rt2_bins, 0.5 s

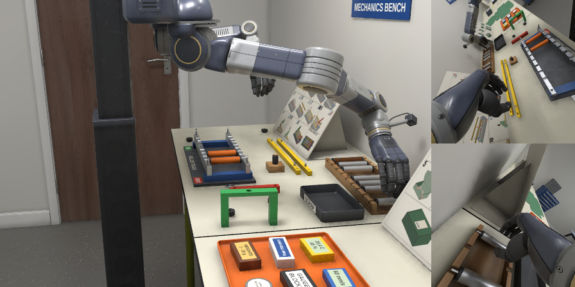R 557 -355 55, -3 -16 -99, -10 -98 16, 37, tips 15 21 125, 21 73 126, 4 73 125, -13 73 122, -28 75 110. L 401 300 204, 0 0 -100, -9 100 0, 26, tips 15 -26 125, 21 -67 126, 4 -67 125, -13 -68 122, -27 -69 109. Base. Camera -125 -1363 511, 21 94 -28, 98 -22 -2

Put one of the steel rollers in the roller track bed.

0 128 129 117 129 127 128 188 128 133 128 128 123 128 128 124 128 128 124 128 128 125 128 128 128 128 128 128 128 187 128 128 128 128 128 128 128 128 128 128 128 128 128 128 128 128 128 128
